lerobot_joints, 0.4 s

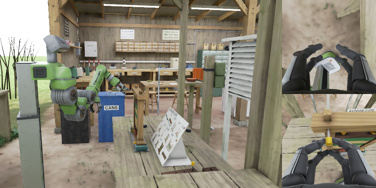R joints -53 39 63 26 89 127 -87, 576 173 1064, 72 -21 -66, -27 -96 1, 11, tips 18 -13 145, 18 13 146, -18 3 146, -18 -6 146. L joints 52 28 61 15 129 139 -139, 414 620 802, -2 -7 -100, 82 -57 2, 34, tips 18 25 147, 18 -25 147, -18 -25 147, -18 25 146. Torso joints 543. Base. Camera -2 -1519 1364, 38 91 -18, 92 -38 1
{"right_j1.pos": -53.3, "right_j2.pos": 38.9, "right_j3.pos": 63.4, "right_j4.pos": 26.3, "right_j5.pos": 88.8, "right_j6.pos": 127.1, "right_j7.pos": -87.4, "right_grip.pos": 8, "right_thumb_x.pos": 18.0, "right_thumb_y.pos": -13.2, "right_thumb_z.pos": 145.5, "right_index_x.pos": 18.4, "right_index_y.pos": 13.4, "right_index_z.pos": 146.1, "right_middle_x.pos": -18.4, "right_middle_y.pos": 3.2, "right_middle_z.pos": 145.6, "right_ring_x.pos": -18.4, "right_ring_y.pos": -6.0, "right_ring_z.pos": 145.7, "left_j1.pos": 52.4, "left_j2.pos": 28.3, "left_j3.pos": 61.0, "left_j4.pos": 15.0, "left_j5.pos": 128.7, "left_j6.pos": 138.5, "left_j7.pos": -139.4, "left_grip.pos": 27, "left_thumb_x.pos": 18.5, "left_thumb_y.pos": 24.9, "left_thumb_z.pos": 146.6, "left_index_x.pos": 18.4, "left_index_y.pos": -25.0, "left_index_z.pos": 147.0, "left_middle_x.pos": -18.4, "left_middle_y.pos": -25.3, "left_middle_z.pos": 146.9, "left_ring_x.pos": -18.4, "left_ring_y.pos": 25.1, "left_ring_z.pos": 146.4, "t1.pos": 542.8, "forward.pos": 0.0, "left.pos": 0.0, "turn_left.pos": 0.0}

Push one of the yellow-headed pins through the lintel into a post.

{"right_j1.pos": -50.7, "right_j2.pos": 41.7, "right_j3.pos": 59.7, "right_j4.pos": 26.6, "right_j5.pos": 92.5, "right_j6.pos": 123.6, "right_j7.pos": -85.9, "right_grip.pos": 0, "right_thumb_x.pos": 18.2, "right_thumb_y.pos": 14.5, "right_thumb_z.pos": 129.2, "right_index_x.pos": 18.4, "right_index_y.pos": -26.2, "right_index_z.pos": 120.2, "right_middle_x.pos": -18.4, "right_middle_y.pos": -34.1, "right_middle_z.pos": 116.9, "right_ring_x.pos": -18.4, "right_ring_y.pos": 31.5, "right_ring_z.pos": 118.0, "left_j1.pos": 52.4, "left_j2.pos": 28.3, "left_j3.pos": 61.1, "left_j4.pos": 15.0, "left_j5.pos": 128.6, "left_j6.pos": 138.6, "left_j7.pos": -139.5, "left_grip.pos": 27, "left_thumb_x.pos": 18.3, "left_thumb_y.pos": 25.1, "left_thumb_z.pos": 146.3, "left_index_x.pos": 18.4, "left_index_y.pos": -25.4, "left_index_z.pos": 146.5, "left_middle_x.pos": -18.4, "left_middle_y.pos": -25.2, "left_middle_z.pos": 147.0, "left_ring_x.pos": -18.4, "left_ring_y.pos": 25.3, "left_ring_z.pos": 146.3, "t1.pos": 542.8, "forward.pos": 0.2, "left.pos": 0.0, "turn_left.pos": 0.0}
